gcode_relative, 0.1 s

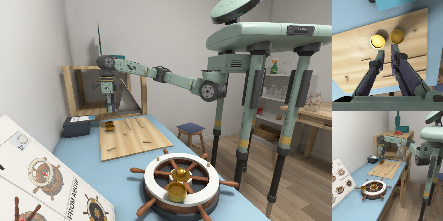R 773 -60 922, 0 0 -100, 4 -100 0, 14. Base. Camera 577 770 1144, -13 -95 -28, -99 13 0

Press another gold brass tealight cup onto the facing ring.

G91 G1 X4.9 Y-10.5 Z-10.8 A-0.1 B0.0 C-0.9 S14.0
